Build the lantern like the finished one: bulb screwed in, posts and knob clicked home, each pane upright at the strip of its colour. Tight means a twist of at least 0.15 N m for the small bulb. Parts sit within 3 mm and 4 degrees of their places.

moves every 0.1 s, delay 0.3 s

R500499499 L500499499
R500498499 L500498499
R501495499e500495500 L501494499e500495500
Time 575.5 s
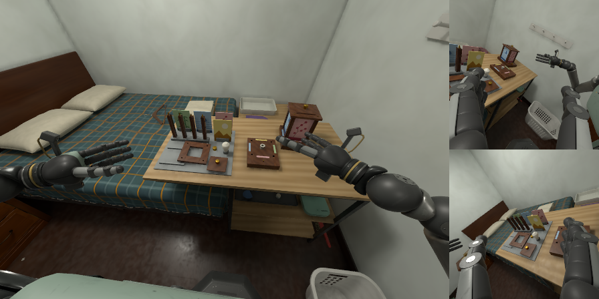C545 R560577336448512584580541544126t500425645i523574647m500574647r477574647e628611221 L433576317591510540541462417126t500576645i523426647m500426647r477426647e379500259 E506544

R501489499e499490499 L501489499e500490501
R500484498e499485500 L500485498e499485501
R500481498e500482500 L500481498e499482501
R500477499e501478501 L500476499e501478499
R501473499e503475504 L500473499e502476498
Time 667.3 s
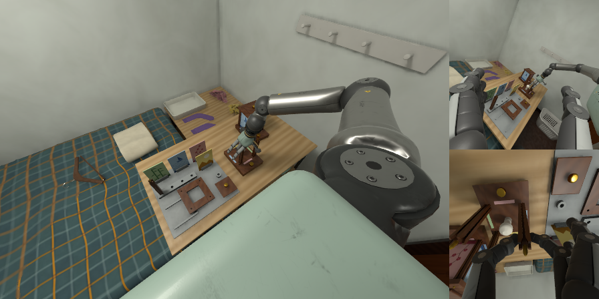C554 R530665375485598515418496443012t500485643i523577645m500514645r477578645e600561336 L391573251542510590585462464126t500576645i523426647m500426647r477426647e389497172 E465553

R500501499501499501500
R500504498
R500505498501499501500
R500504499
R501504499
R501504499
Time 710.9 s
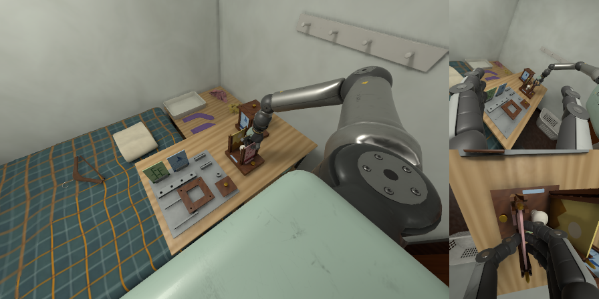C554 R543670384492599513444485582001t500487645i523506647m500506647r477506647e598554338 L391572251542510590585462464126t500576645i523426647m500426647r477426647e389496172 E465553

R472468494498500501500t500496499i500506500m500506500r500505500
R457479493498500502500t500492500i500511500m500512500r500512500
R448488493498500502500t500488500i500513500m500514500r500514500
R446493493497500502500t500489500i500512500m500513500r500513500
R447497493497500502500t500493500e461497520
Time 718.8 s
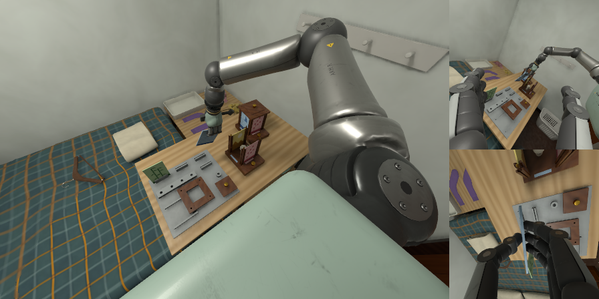C554 R490635381488598517550521416000t500490645i523507646m500506647r477507647e565535350 L392572251542510590585462464126t500576645i523426647m500426647r477426647e390496172 E465553

R521489502505468492500
R523489503505467491500
R522487504505467491500
R523487504504467491500
R525488504504468491500
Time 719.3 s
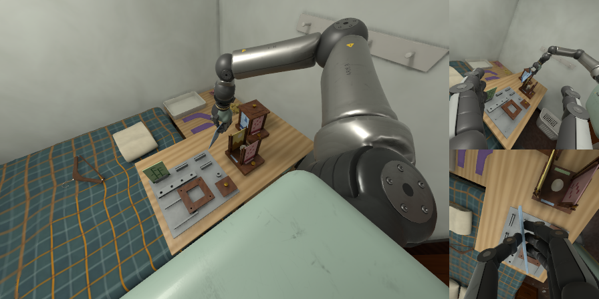C554 R501629382491597521591516463000t500490645i523507646m500506647r477507647e575533348 L391571251542510590585462464126t500576645i523426647m500426647r477426647e390496172 E465553

R527488504504468490500
R528488503504468490500
R528491504504471491500
R526497503503475492500e517501492
R517504502501483495500e508501496
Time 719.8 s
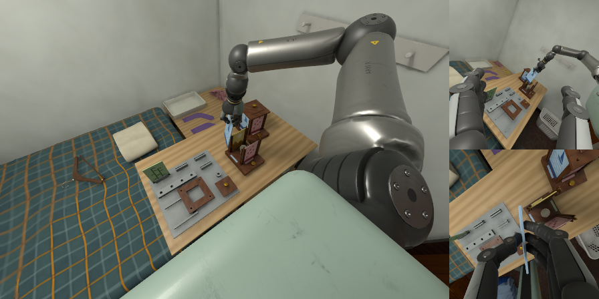C554 R514622385495597524597499524000t500490645i523507646m500506647r477507647e585531343 L391571251542510590585462464126t500576645i523426647m500426647r477426647e390496172 E465553

R507509501501491497500
R502508500
hold
hold
hold
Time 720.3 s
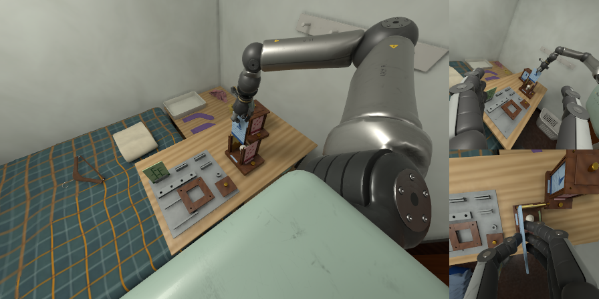C554 R523624386496596527584488554000t500490645i523507646m500506647r477507647e590533341 L391571251542510590585462464126t500576645i523426647m500426647r477426647e389496172 E465553

hold
hold
R500500499
R499502499500499499500
R498503500e494504504
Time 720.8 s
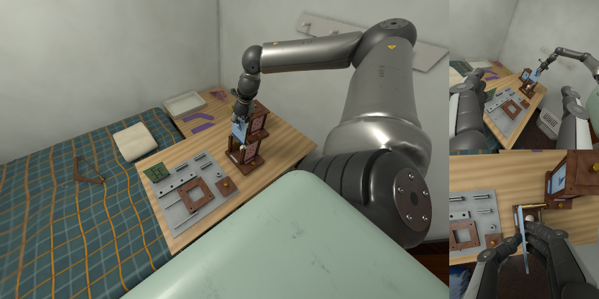C554 R523624386496596527584488553000t500490645i523507646m500506647r477507647e590533341 L391572251542510590585462464126t500576645i523426647m500426647r477426647e390496172 E465553

R499503500e497507503
R500504499e498506502
R501504498i500497499r500495498
R501504498
R501504499
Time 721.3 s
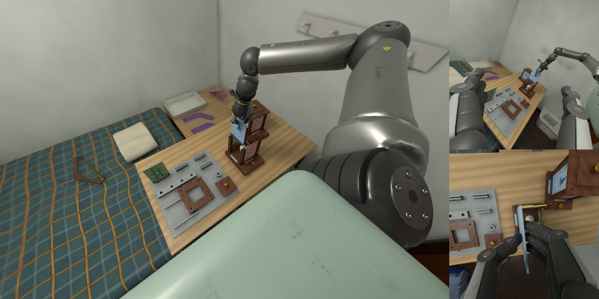C554 R523626387497596527583487554000t500490645i523507646m500506647r477507647e589535342 L391572251542510590585462464126t500576645i523426647m500426647r477426647e390496172 E465553

R500504499
R500504499
R501504499
R501504499
R501504499
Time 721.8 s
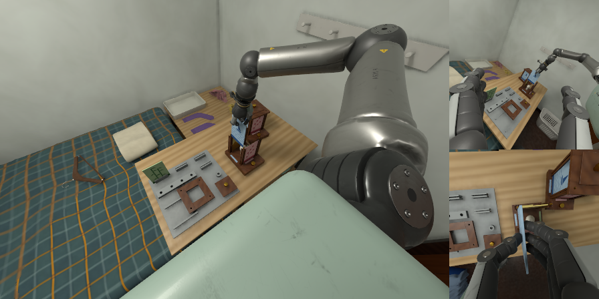C554 R522628386497596527583488554000t500490645i523507646m500506647r477506647e589536342 L391571251542510590585462464126t500576645i523426647m500426647r477426647e390496172 E465553

R501504499
R501504499
R501504499
R501503499
hold
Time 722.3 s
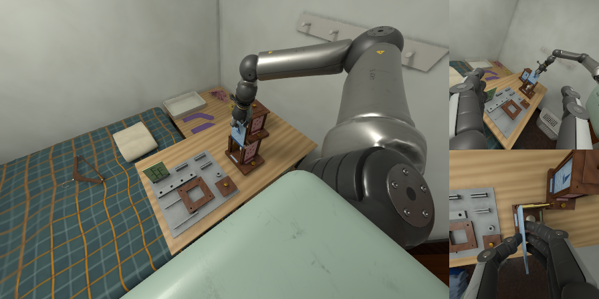C554 R523631386497596527583487554000t500490645i523507646m500506647r477506647e589537342 L391571251542510590585462464126t500576645i523426647m500426647r477426647e390496172 E465553

hold
hold
R501510499e496507503
R500522499e497515504
R500533499e493520506
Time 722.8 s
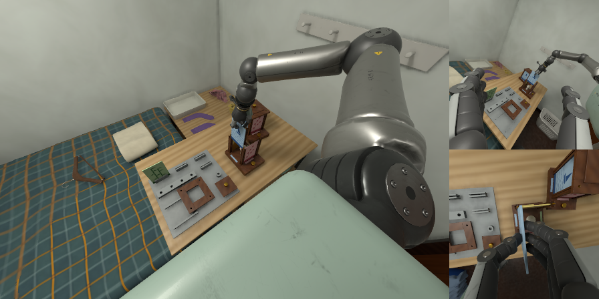C554 R523633386497596527583488554000t500490645i523507646m500506647r477506647e588537343 L391571251542510590585462464126t500576645i523426647m500426647r477426647e390496172 E465553

R501539499
R501541499
R501542499
R501539499
R500535499
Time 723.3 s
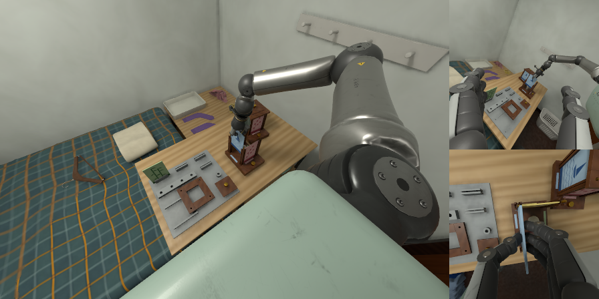C554 R523651386498596527583487554000t500490645i523507646m500506647r477506647e585546345 L391572251542510590585462464126t500576645i523426647m500426647r477426647e390496172 E465553

R500527498
R500519498
R500511498
R500507499
hold
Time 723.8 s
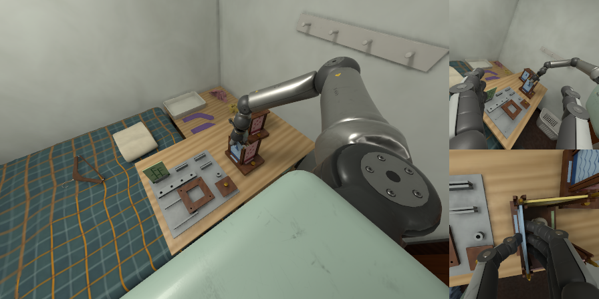C554 R523668387498596527583487554000t500490645i523507646m500506647r477506647e580554347 L391571251542510590585462464126t500576645i523426647m500426647r477426647e390496172 E465553

hold
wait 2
Rt500505498i500498499m500496499r500497499
R500498498t500499500i500499500m500499500r500499500
R500493498499500500500i500501500m500501500r500501500
R501488497t500499500
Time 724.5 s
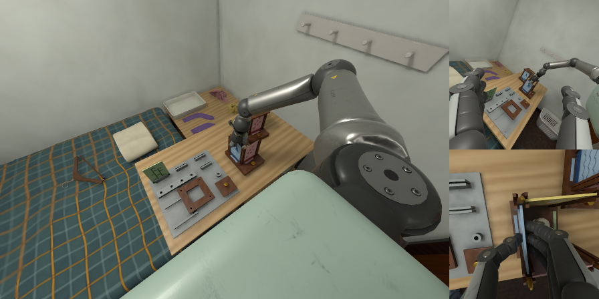C554 R523670387497596527583487554000t500490644i523507647m500506647r477507647e580555348 L391572251542510590585462464126t500576645i523426647m500426647r477426647e390496172 E465553

R500479496i500501499m500501499r500501499e509496497
R501473496t500499499i500501499m500501499r500501499e512495496
R501470498t500495500i500505499m500504499r500505499
R500471500t500491500i500509500m500510499r500510499
R500477502t500488501i500512501m500512500r500512500
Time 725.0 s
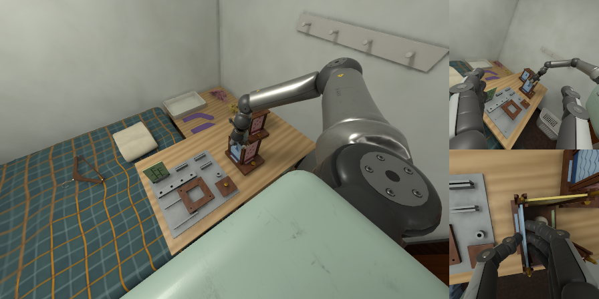C554 R523663385497597526583488554003t500488644i523509646m500509647r477509647e584553346 L391571251542510590585462464126t500576645i523426647m500426647r477426647e390496172 E465553

R500483503t500489500i500510500m500511500r500511500
R501491502t500493500i500507500
Rt500497500
hold
hold
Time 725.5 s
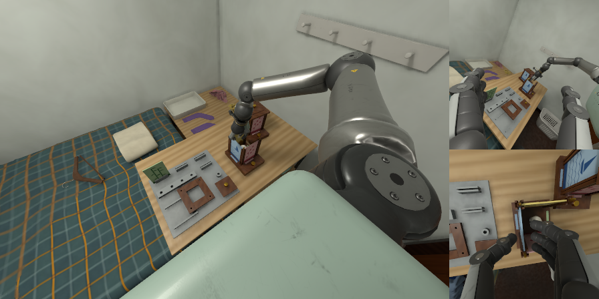C554 R523652387497597526583488554027t500476645i523521646m500521647r477522646e586549345 L391572251542510590585462464126t500576645i523426647m500426647r477426647e390496172 E465553

hold
hold
R500500499
R499500499
hold
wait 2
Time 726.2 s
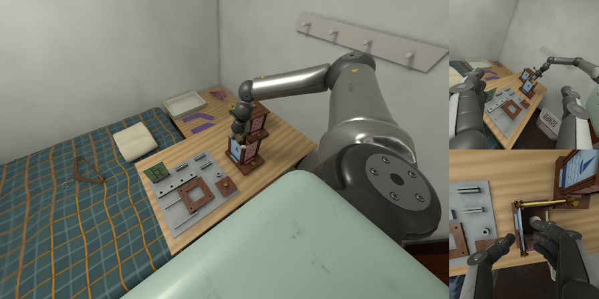C554 R522652386497597526583488554029t500476645i523523646m500523647r477523646e586549345 L391572251542510590585462464126t500576645i523426647m500426647r477426647e390496172 E465553

B498504501
B492515504
R500499498 B485529507
B481537509
B481536510
B486527508
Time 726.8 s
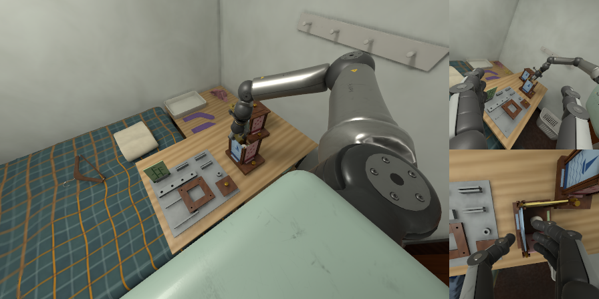C554 R522653385497597525583488554029t500476645i523523646m500523647r477523646e583549340 L391571250542510590586462465126t500576645i523426647m500426647r477426647e387496167 E465553

B494514504
B503511502
B511520505
B515532509
B515537510
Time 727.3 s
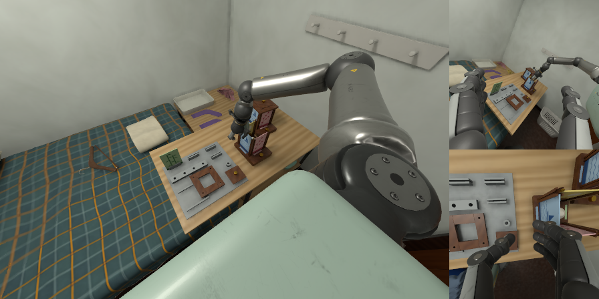C553 R523651389498596527583487554029t500476645i523523646m500523647r477523646e587550350 L392572253542508590585462464126t500576645i523426647m500426647r477426647e391496177 E465553

B512532508
B506518505
hold
hold
hold
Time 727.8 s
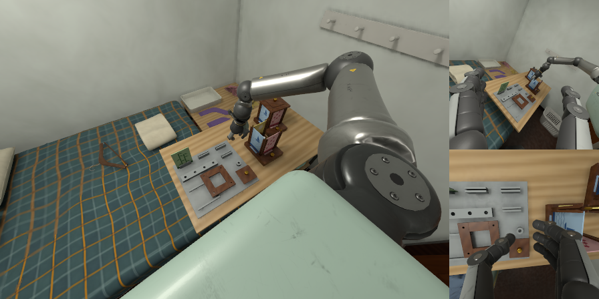C553 R523652386498596526583487554029t500476645i523523646m500523647r477523646e589549346 L391573251542509590585461464126t500576645i523426647m500426647r477426647e393496172 E465553

hold
hold
hold
hold
hold
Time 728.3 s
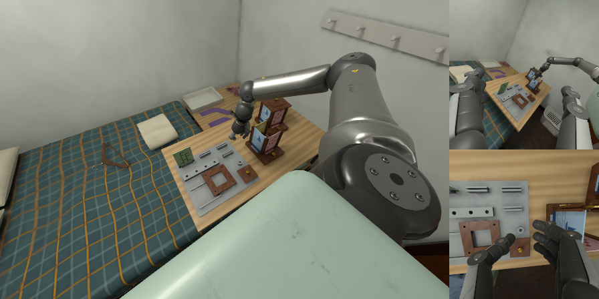C554 R521653386497597525583489554029t500476645i523523646m500523647r477523646e582549344 L391571251542510590586463465126t500576645i523426647m500426647r477426647e386496170 E465553

hold
R505501501
R502504501e498504501 L503503501e499505500
R499509499e498510501 L499510499e499511500
R498512498e498514501 L497514498e499515500
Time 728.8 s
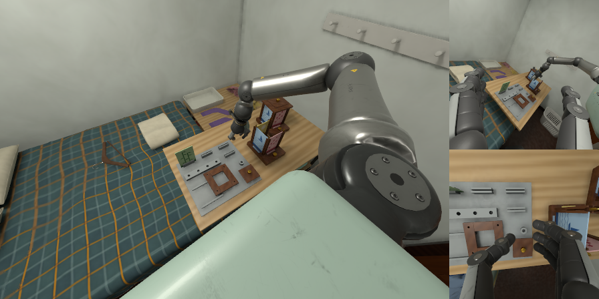C554 R523652387497596526583488554029t500476645i523523646m500523647r477523646e586549345 L392572251542509590585462464126t500576645i523426647m500426647r477426647e390496172 E465553

R498509498e499511501 L498511498e500512500
R500503499
hold
hold
hold
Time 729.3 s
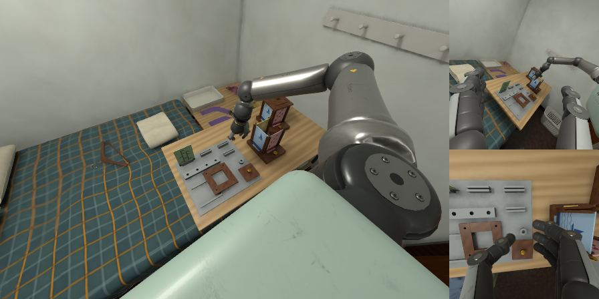C554 R522652386497597526583488554029t500476645i523523646m500523647r477523646e586549345 L391572251542510590585462464126t500576645i523426647m500426647r477426647e390496172 E465553

hold
R495500498500505501500t500499500m500501500
R489500497500512503500
R483500497499520505500
R480500497499526506500
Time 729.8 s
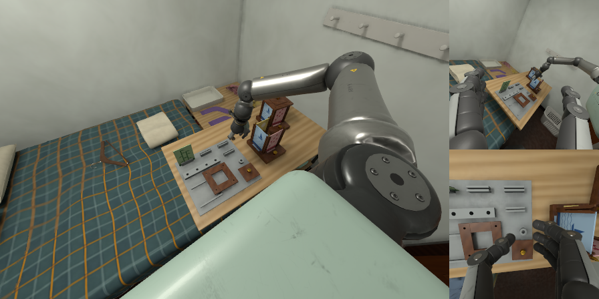C554 R522652387497597526584488553029t500476645i523523646m500523647r477523646e585549346 L391572251542510590585462464126t500576645i523426647m500426647r477426647e390496172 E465553

R478500496499530507500
R477500496499532508500
R478500496499534508500
R480500496499534508500
R480500496499534508500e478504505
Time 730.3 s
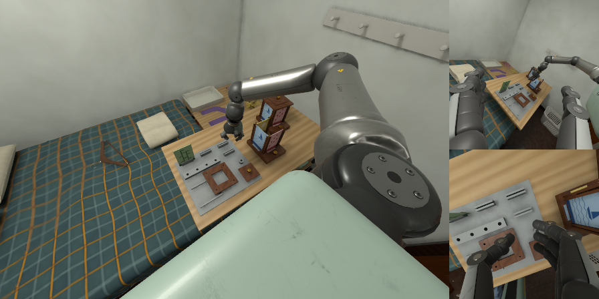C554 R512653385498597525599499512031t500475645i523523646m500524647r477523646e575551349 L391572251542510590585462464126t500576645i523426647m500426647r477426647e390496172 E465553

R481500496499533508500e478504504
R482500496500534508500e481504504
R483500496500534508500
R483499497499534507500
R483499498499534507500
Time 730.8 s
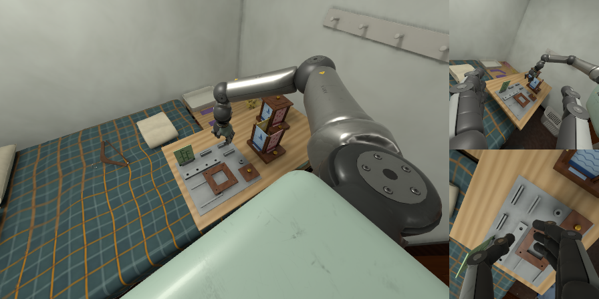C554 R500654384499597524586513451031t500475645i523523646m500524647r477523646e565554352 L391572251542510590585462464126t500576645i523426647m500426647r477426647e390497172 E465553

R483501497500534508500
R484500497500533508500
R484500497500534507500
R484500497500534507500e479502500
R484500497500533507500e480497500
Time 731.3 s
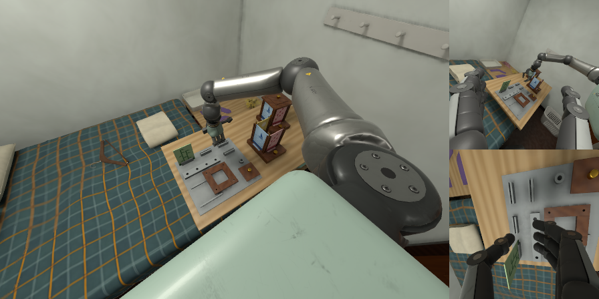C554 R490652382500597523538521410031t500475645i523523646m500524647r477523646e556557353 L391570251542510590585462464126t500576645i523426647m500426647r477426647e391495172 E465553

R484499497500534507500e479498500
R485501496500534507500e479497500
R484499497500534507500e479497499
R485499498500534507500e480499498
R484499497500534507500e480500497
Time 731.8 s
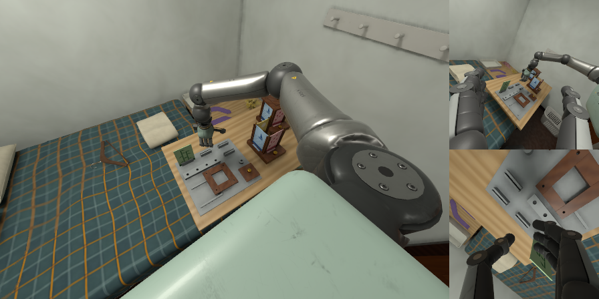C554 R481654381502598522473521406031t500475645i523523646m500524647r477523646e546557353 L391571251542510590585462464126t500576645i523426647m500426647r477426647e391496172 E465553

R484501497501534507500e480504497
R484501497501534506500e480501496
R484500497501534506500e477499496 L502499499
R483498497501534507500e478501496
R483500496500534507500e480507495
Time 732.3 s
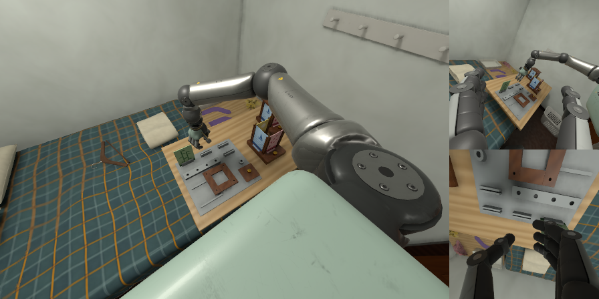C554 R472655380503598521420515441031t500475645i523523646m500524647r477523646e535558352 L391572251542510590585462464126t500576645i523426647m500426647r477426647e390497172 E465553

R483499497501534507500e479501494
R483501497501535506500e477502492
R482501497501534506500e476506492
R481502496501534506500e476508491
R480501497501533506500e475504489
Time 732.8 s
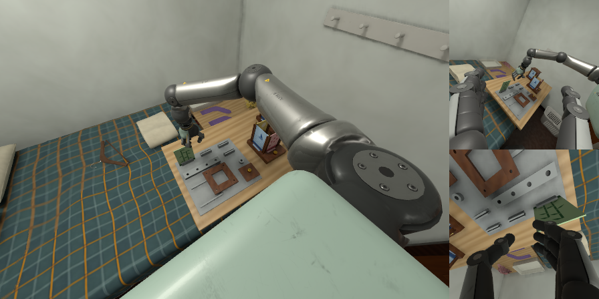C554 R462655379504598520400504501031t500475645i523523646m500524647r477523646e524559349 L392572251542510590585462464126t500576645i523426647m500426647r477426647e390496172 E465553

R478501497502534506500e472504486
R479504497502534506500e471508485
R480508497501531506500
R483509499501526505500
R491511500501517503500
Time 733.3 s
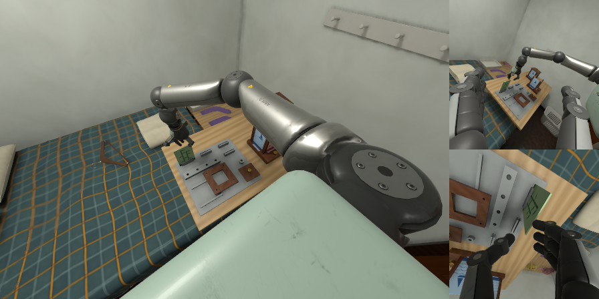C554 R450656377506598518421493561031t500475645i523523646m500524647r477523646e510562343 L392572251542510590585462464126t500576645i523426647m500426647r477426647e390496172 E465553

R498511501501509502500
R501507501
hold
hold
hold
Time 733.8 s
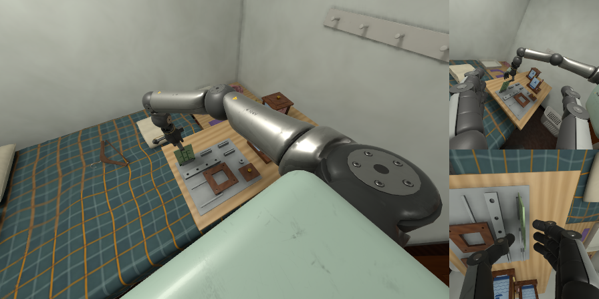C554 R444662377506598517448488584031t500475645i523523646m500524647r477523646e503567338 L392572251542510590585462464126t500576645i523426647m500426647r477426647e391496172 E465553

hold
hold
R504509502500501500500t500503500i500497500m500496500r500497500
R506518504t500505500i500495500m500495500r500496500
R505521503501501501500m500495500r500496500
